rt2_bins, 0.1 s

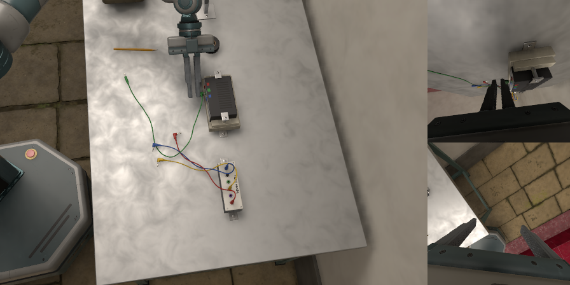R 693 -77 213, 0 0 -100, 0 -100 0, 128. L 468 549 54, 50 -61 -61, 77 64 -1, 12. Camera 748 30 1179, -12 35 -93, 85 53 8

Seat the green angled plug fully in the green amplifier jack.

0 128 128 128 128 128 128 0 129 129 128 128 128 128 230
